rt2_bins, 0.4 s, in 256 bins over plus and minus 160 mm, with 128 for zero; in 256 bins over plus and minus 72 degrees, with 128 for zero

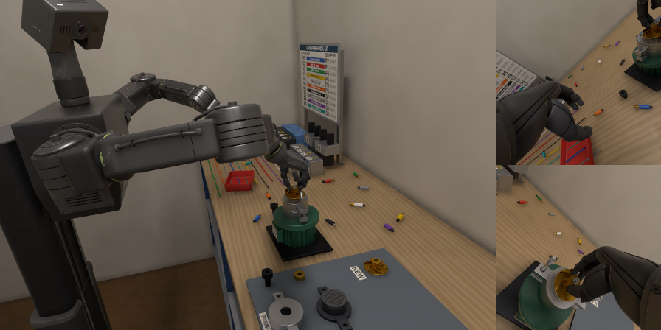R 563 -4 184, 0 0 -100, 100 0 0, 14, tips 13 25 104, 20 52 105, 5 52 105, -8 34 53, -18 33 49. L 451 271 240, 0 0 -100, -100 0 0, 38, tips 12 -14 104, 20 -65 106, 6 -65 106, -9 -34 55, -18 -33 50. Base. Camera 285 -818 604, 17 91 -37, 97 -22 -9

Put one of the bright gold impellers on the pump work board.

0 128 128 153 128 128 128 255 129 132 127 128 127 127 128 126 127 128 128 127 128 128 127 128 128 128 128 128 128 133 128 128 128 128 128 128 128 128 128 128 128 128 128 128 128 128 128 128
